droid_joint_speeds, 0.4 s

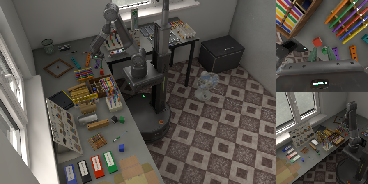R joints 29 32 111 1 37 -76, 345 -232 102, 0 1 -100, 72 -69 0, 33. Torso joints 415. Base. Camera 735 1463 1514, -28 -63 -72, -90 43 -2

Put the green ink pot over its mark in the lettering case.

[0.26, 0.15, -0.03, 0.01, -0.12, -0.65, 0.70, 0.000, 0.000, 0.000, 0.000]
